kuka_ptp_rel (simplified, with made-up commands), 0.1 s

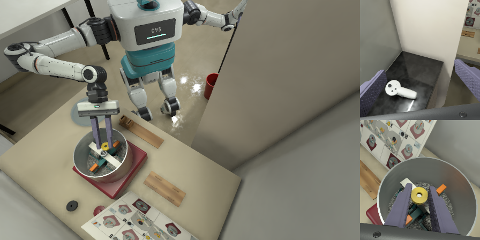R joints 105 74 -96 123 -128 78 73, 543 -385 1004, 70 -26 -67, -35 -94 0, 30. L joints -5 66 61 119 -74 91 -5, 393 392 1137, 72 -46 -52, -50 -86 6, 128. Torso joints 301. Base. Camera 854 -280 1627, -40 29 -87, 45 89 8

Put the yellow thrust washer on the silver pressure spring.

R: PTP_REL {A1 -0.37, A2 0.72, A3 -0.02, A4 -0.50, A5 -0.15, A6 -0.92, A7 -0.84}
R: GRIP(20.2)
